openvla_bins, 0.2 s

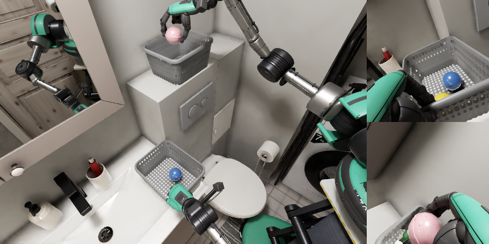R -35 -316 711, -23 56 80, -90 -43 4, 50, tips 15 13 124, 24 79 125, 6 77 125, -10 42 56, -22 42 51. L -2 279 751, 6 41 91, 76 57 -31, 0, tips 15 -37 124, 24 -51 126, 6 -53 125, -10 -43 56, -22 -42 51. Camera 1678, -5 -69 -72

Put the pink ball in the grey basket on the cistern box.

137 105 155 127 136 139 93 128 128 128 128 128 128 128 128 128 128 128 128 128 128 128 128 128 128 128 128 128 0 128 128 128 128 128 128 128 128 128 128 128 128 128 128 128
